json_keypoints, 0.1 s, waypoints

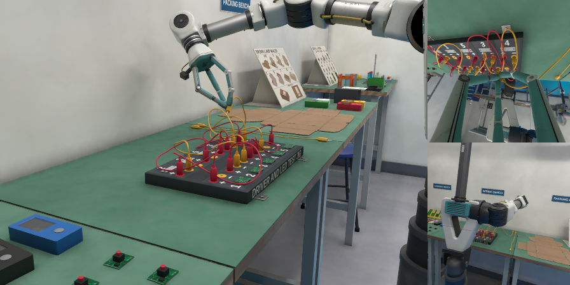R 560 -59 929, -62 29 -72, -58 -79 18, 2, tips 0 -3 197, 9 3 199, -9 3 198. Base. Camera 107 947 1102, 42 -87 -25, -90 -44 1
{"arm": {"points": [634.6, -93.7, 1015.7, 566.0, -50.1, 926.8, 553.3, -67.4, 930.8], "thumb": [0.0, -3.4, 196.9], "index": [8.7, 2.8, 198.6], "middle": [-8.9, 3.1, 198.4]}, "base": [0.0, 0.0, 0.000]}

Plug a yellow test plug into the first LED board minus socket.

{"arm": {"points": [636.9, -71.2, 1015.6, 568.9, -26.8, 926.7, 555.9, -41.1, 931.8], "thumb": [0.0, -0.2, 195.1], "index": [-5.3, -0.5, 193.5], "middle": [5.0, -0.2, 193.4]}, "base": [0.0, -0.3, 0.000]}
